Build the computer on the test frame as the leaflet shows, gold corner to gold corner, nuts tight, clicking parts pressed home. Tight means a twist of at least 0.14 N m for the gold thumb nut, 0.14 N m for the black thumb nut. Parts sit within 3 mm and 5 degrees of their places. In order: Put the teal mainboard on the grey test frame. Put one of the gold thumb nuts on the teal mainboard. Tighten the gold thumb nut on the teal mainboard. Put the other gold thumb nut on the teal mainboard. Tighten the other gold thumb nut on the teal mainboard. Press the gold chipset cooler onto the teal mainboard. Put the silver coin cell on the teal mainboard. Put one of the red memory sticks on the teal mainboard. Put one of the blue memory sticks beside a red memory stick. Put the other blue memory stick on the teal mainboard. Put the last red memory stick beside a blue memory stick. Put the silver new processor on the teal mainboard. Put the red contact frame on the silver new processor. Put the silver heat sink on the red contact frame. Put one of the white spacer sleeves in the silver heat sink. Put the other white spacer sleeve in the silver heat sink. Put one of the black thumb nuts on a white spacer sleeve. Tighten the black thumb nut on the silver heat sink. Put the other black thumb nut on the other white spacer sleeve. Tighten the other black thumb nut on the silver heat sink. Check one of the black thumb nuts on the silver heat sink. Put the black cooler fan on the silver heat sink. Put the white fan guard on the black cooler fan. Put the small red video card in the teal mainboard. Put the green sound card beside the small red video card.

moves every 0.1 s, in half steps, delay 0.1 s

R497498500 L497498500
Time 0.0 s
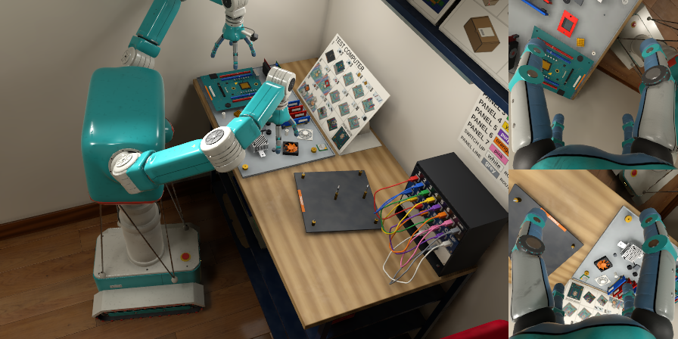C547 R531763536500600500487500599126t500427623i572500623m500572623r428500623e492722475 L494747620499600501513501401126t500573623i573500623m500427623r427500623e442707667

Li502500499r498500499
Li508500496r492500496
Li514500492r486500492
R499496499 Li519500488r481500488
Li514500491r486500491
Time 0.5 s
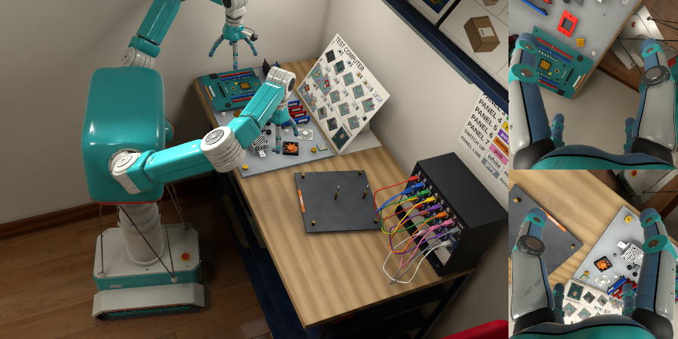C547 R531763536500600500487500599126t500427623i572500623m500572623r428500623e492722475 L494747620499600501513501401126t500573623i582500618m500427623r418500618e442707667

Li510500493r490500493
Li505500496r495500496
hold
Lt500499500m500501500
R483500494500496500500 Lt500491500i501500499m500509500r499500499
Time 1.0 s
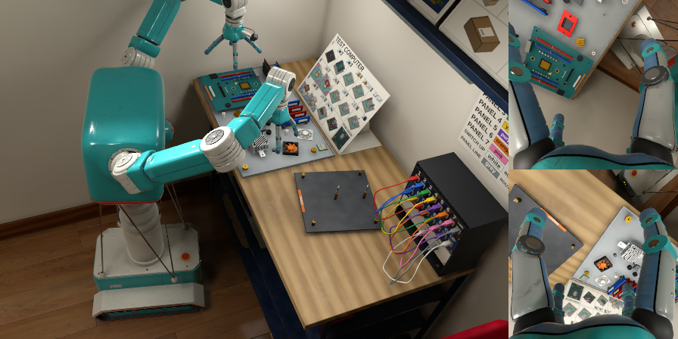C547 R531763536500600500487500599126t500427623i572500623m500572623r428500623e492722475 L494747620499600501513501401126t500573623i595500609m500427623r405500609e442707667

R460504486500492500500 Lt500488500m500512500
R438508475500488500500 L499496499t500489500m500511500
R421512467500484500500 Lm500503500
R412514464500480500500 Lt500492502i498500502m500515502r502500502
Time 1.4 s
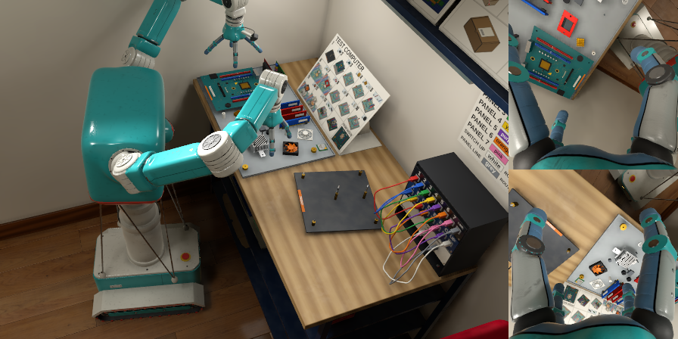C547 R523764533500600500481500598126t500427623i572500623m500572623r428500623e490722469 L495747620499600501513501401109t500561623i596500608m500439624r404500609e442707667

R411512465500480500500 Lt500503500i501500500m500503500r499500500
R422512471500484500500 Lt500501499m500501499
R439508476499488501500 Lt500500498
R462504485499492501500 Lt500487500i499500501m500518499r501500501
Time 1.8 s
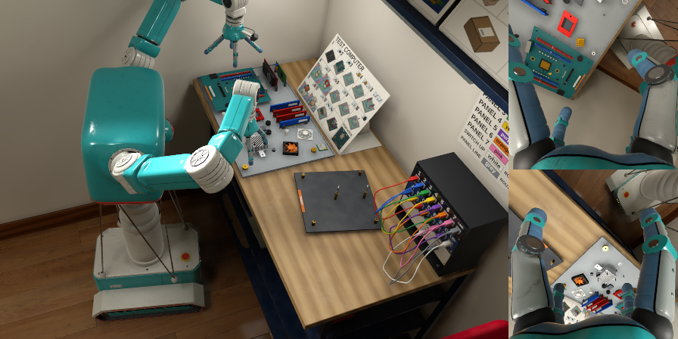C547 R505768525501600500468500595126t500427623i572500623m500572623r428500623e484722455 L494747620499600501513501401101t500559624i596500608m500445624r404500608e442707667

Lt500474498i497500503m500538494r503500503
Lt500502500i501500499m500496500r499500499
hold
hold
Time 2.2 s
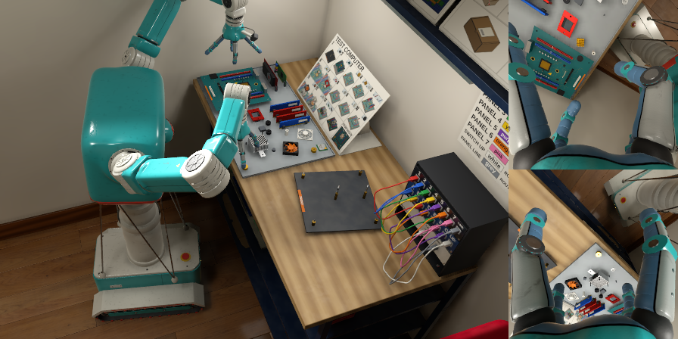C547 R500769523500600500465500594126t500427623i572500623m500572623r428500623e482722453 L495747620499600501513501401063t500542623i594500611m500466622r406500611e442707667

Lm500490499
L497496500
R497496500 L496494499
hold
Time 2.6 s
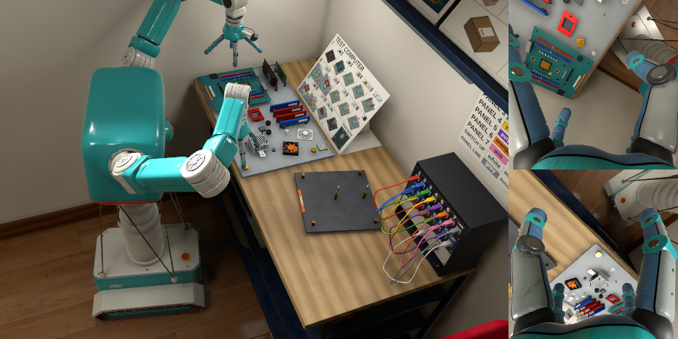C547 R500769523500600500465500594126t500427623i572500623m500572623r428500623e482722453 L494747620499600501513501401099t500557623i596500609m500444624r404500609e442707667

hold
R497496500
hold
hold
B500500496
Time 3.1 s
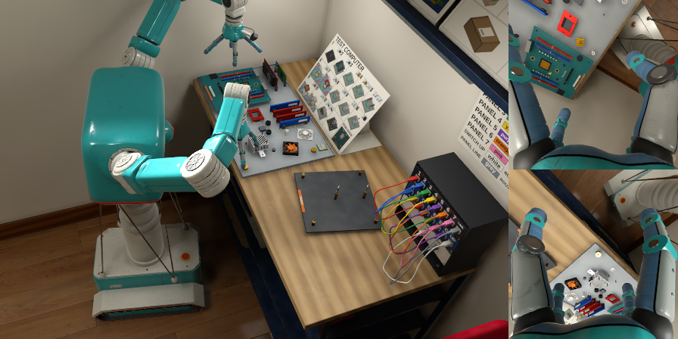C547 R500768523500600500465500594126t500427623i572500623m500572623r428500623e482722453 L494746619499600501513501401100t500557623i596500609m500444623r404500609e442707667

B500500489
L497498500 B500500480
B500499473
B500498467
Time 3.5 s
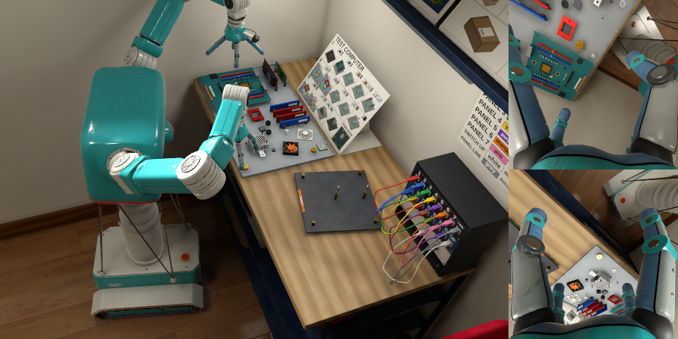C547 R499768520500600500468500595126t500427623i572500623m500572623r428500623e479721451 L497746617499600501509501400100t500557623i596500609m500444623r404500609e445707666

R500498497 L501498499 B500497460
B500496454
B500495449
B500493444
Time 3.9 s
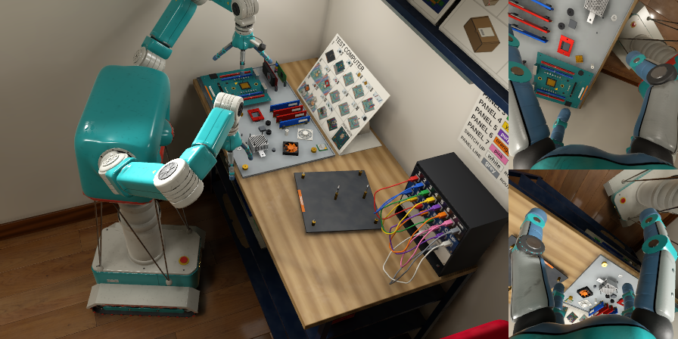C547 R494768509500600500481500598126t500427623i572500623m500572623r428500623e467722444 L504746605499600501497501400100t500557623i596500609m500444623r404500609e458707662

B500491439
L499498499 B500489435
B501487430
B502485425
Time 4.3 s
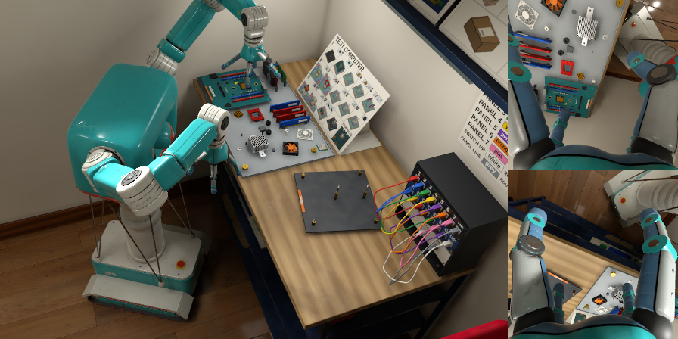C547 R483768495500600500499500600126t500427623i572500623m500572623r428500623e446722437 L511746588499600501478501402100t500557623i596500609m500444623r404500609e477707652

R500498497 L500498497 B502483424
R499498499 B503481425
B503478426
B502475429
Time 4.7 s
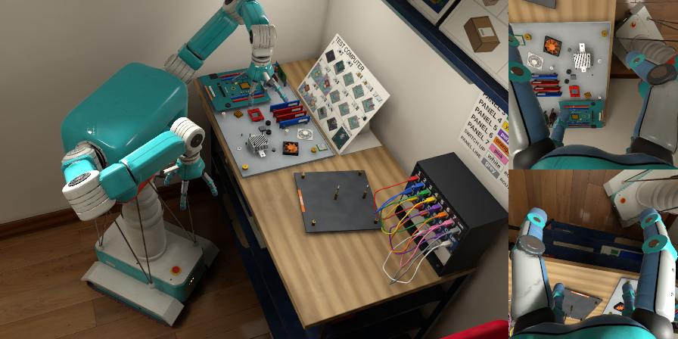C547 R467768479500600500524500597126t500427623i572500623m500572623r428500623e416722432 L517746562500600501454501411100t500557623i596500609m500444623r404500609e500707633

B502473428
B502470427
B502467431
L500498500 B501465434
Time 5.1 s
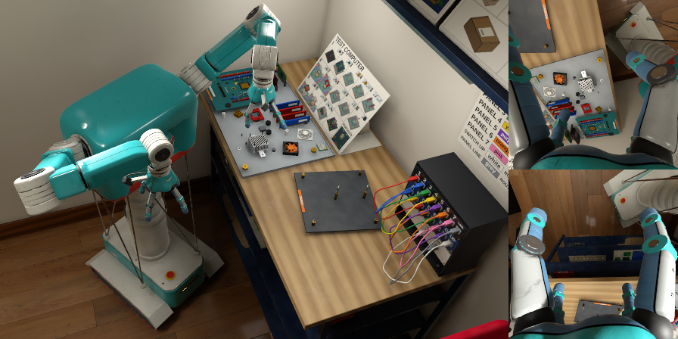C547 R448768467500600500548500588126t500427623i572500623m500572623r428500623e387722434 L518746534500600501433501426100t500557623i596500609m500444623r404500609e518707608

B501462442
B501459445
B500456449
B499454455
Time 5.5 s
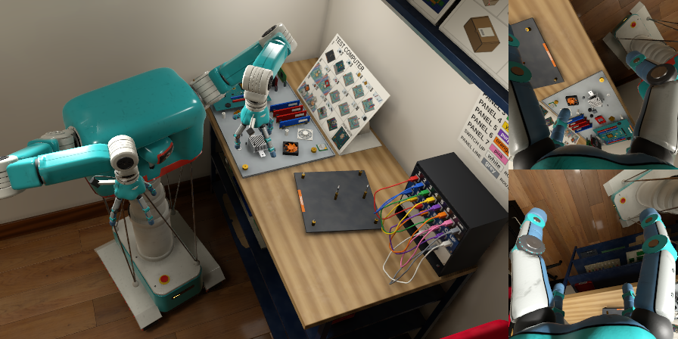C547 R429768460500600500567500574126t500427623i572500623m500572623r428500623e361722443 L512746509500600501418501443100t500557623i596500609m500444623r404500609e530707580

B499452458
B499449464
L500498500 B499447471
B498445478
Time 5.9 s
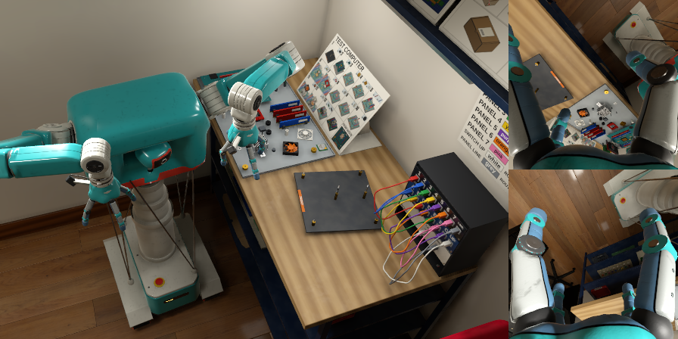C547 R414768458500600500579500561126t500427623i572500623m500572623r428500623e343722454 L504747491500600501409501459100t500557623i596500609m500444623r404500609e535707557

B497443485
B496442485
B496441482
B496441480
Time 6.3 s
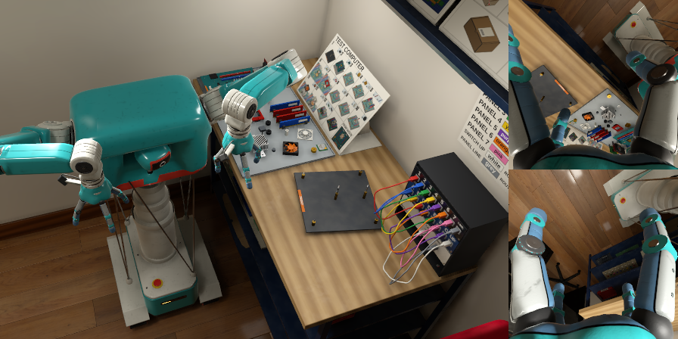C547 R409768457500600500583500556126t500427623i572500623m500572623r428500623e337722458 L502746485500600501407501464100t500557623i596500609m500444623r404500609e536707547

B497441484
B500440488
B507440494
B519439515
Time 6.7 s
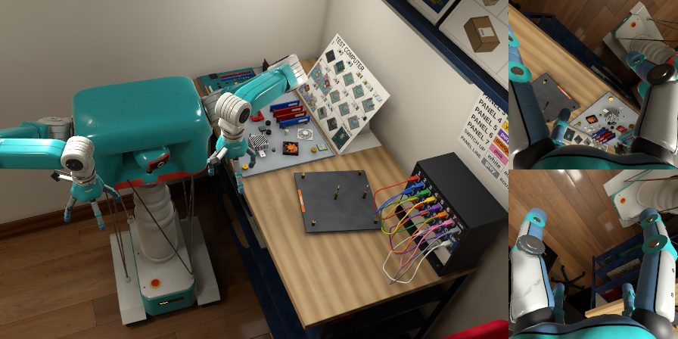C547 R403768458500600499586500550126t500427623i572500623m500572623r428500623e332722463 L497746480500600501404501471100t500557623i596500609m500444623r404500609e536707540

R506500494 B530439522
L504500499 B539440522
B548441523
B556442523
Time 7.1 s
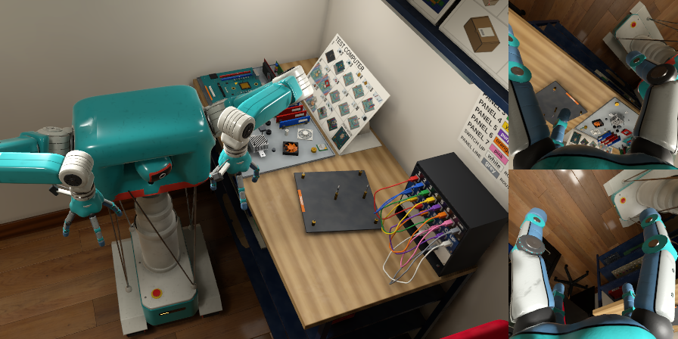C547 R407768444500600500587500550126t500427623i572500623m500572623r428500623e334722453 L501746465501600501404501471100t500557623i596500609m500444623r404500609e539707526

B562443523
B566445524
B568446524
L500496503 B569447524
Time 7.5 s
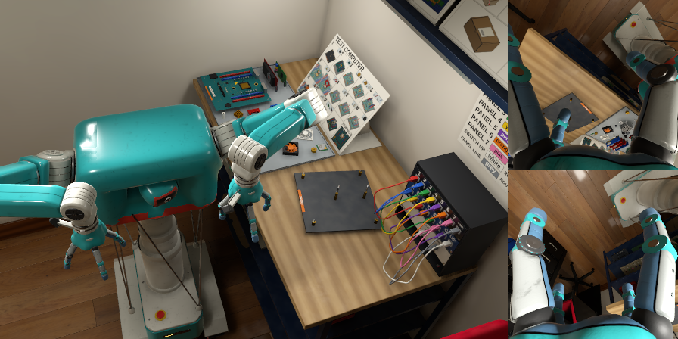C547 R414768418500600500587500550126t500427623i572500623m500572623r428500623e341722429 L509746440500600501404501471100t500557623i596500609m500444623r404500609e546707502

B567448525
B564449525
B558450525
B550451525
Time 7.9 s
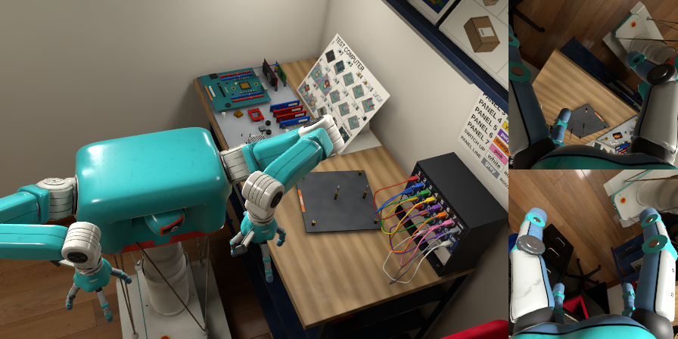C547 R423768392500600500587500550126t500427623i572500623m500572623r428500623e350722402 L517747413500600501404501471100t500557623i596500609m500444623r404500609e554707475

R500496506 B542452526
B533452526
B523452526
hold
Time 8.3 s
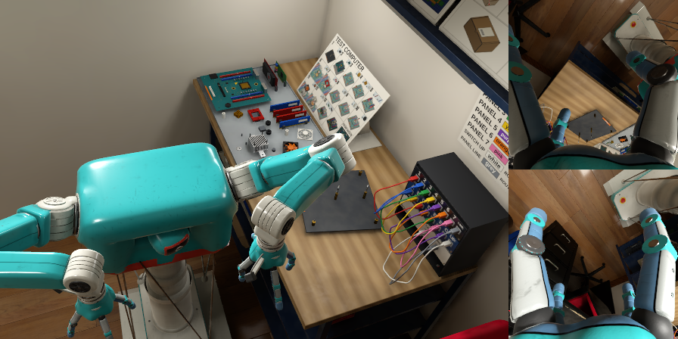C547 R427768377500600500587500550126t500427623i572500623m500572623r428500623e355722385 L521747398500600501404501471100t500557623i596500609m500444623r404500609e560707459

L499496507 B505452530
B502454520
B501455518
B501456528
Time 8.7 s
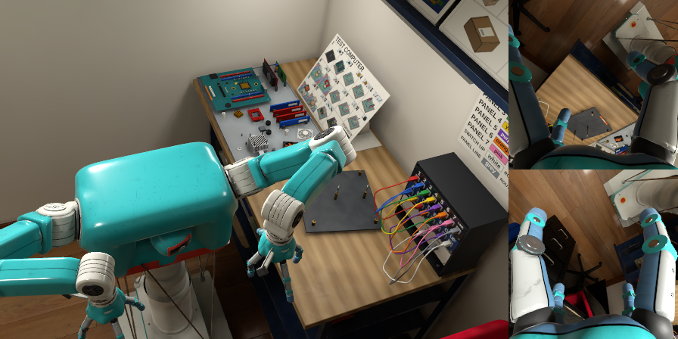C547 R434768375500600500583500556126t500427623i572500623m500572623r428500623e361721377 L526746404500600501407501464100t500557623i596500609m500444623r404500609e560707464

B500457533
B500458542
B499460545
B499461558
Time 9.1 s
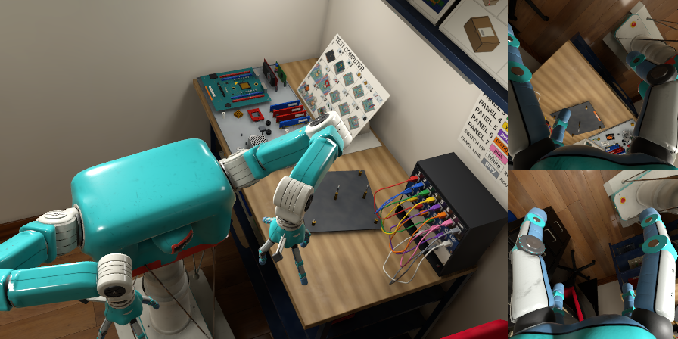C547 R444768375500600500576500566126t500427623i572500623m500572623r428500623e371722369 L533746415500600501412501453100t500557623i596500609m500444623r404500609e560707477

R503498503500498500500 L503498503 B498463564
B497465570
L500498503 B496468570
B496471573
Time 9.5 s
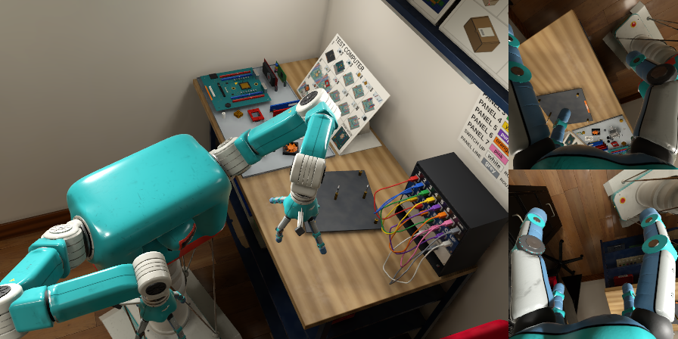C547 R463768378500600500560500580126t500427623i572500623m500572623r428500623e391722357 L541746435500600501423501436100t500557623i596500609m500444623r404500609e555707501

B495473577
R501498501 B495476577
B495480573
B496483573
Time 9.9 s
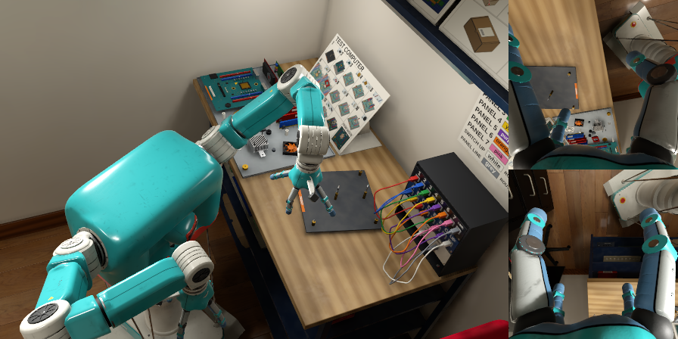C547 R483768386500600500539500592126t500427623i572500623m500572623r428500623e418722348 L545746460500600501440501420100t500557623i596500609m500444623r404500609e543707527

L501498501 B497485573
B498488572
B498490568
B498493563
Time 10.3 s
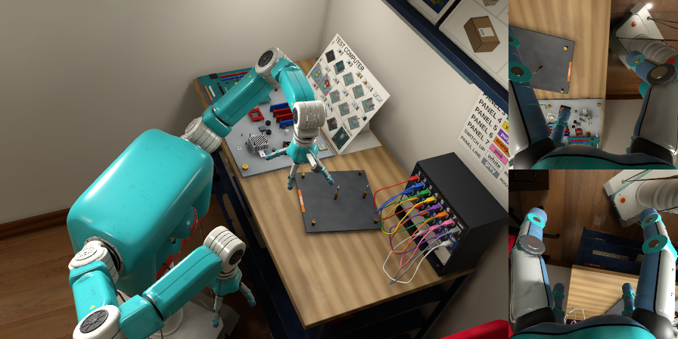C547 R499768397500600500519500598126t500427623i572500623m500572623r428500623e443722346 L544747482500600501459501409100t500557623i596500609m500444623r404500609e527707547

B499495555
B500497547
B501499540
B501500532
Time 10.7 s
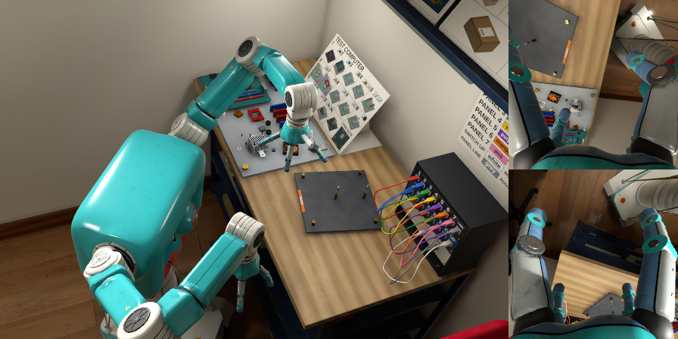C547 R509768406500600500503500600126t500427623i572500623m500572623r428500623e463722348 L540747498500600501473501404100t500557623i596500609m500444623r404500609e512707561

B501502523
R497496500 L499496499 B501503513
R496496499 L497496497
hold
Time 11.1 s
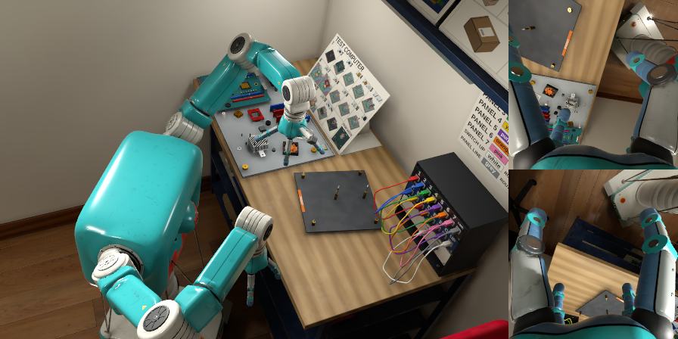C547 R512768410500600500497500600126t500427623i572500623m500572623r428500623e472722350 L539747503499600501479501402100t500557623i596500609m500444623r404500609e506707565

hold
R499498501
hold
hold
